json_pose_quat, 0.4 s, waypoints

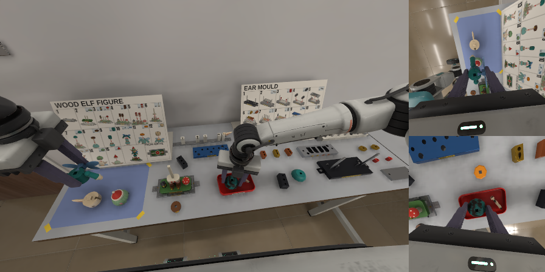R 369 -136 791, 0 0 -100, -28 -96 0, 55. L 354 323 966, 0 0 -100, 100 4 0, 48. Base. Head -5 48. Camera 149 -7 1315, 67 -6 -74, -9 -100 0
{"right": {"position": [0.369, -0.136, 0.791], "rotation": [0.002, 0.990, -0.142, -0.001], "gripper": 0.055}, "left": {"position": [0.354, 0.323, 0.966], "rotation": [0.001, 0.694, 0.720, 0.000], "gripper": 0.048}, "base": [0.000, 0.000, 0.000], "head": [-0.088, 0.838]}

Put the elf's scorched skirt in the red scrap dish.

{"right": {"position": [0.369, -0.136, 0.768], "rotation": [0.002, 0.990, -0.141, 0.000], "gripper": 0.070}, "left": {"rotation": [0.000, 0.694, 0.720, -0.001], "gripper": 0.008}}
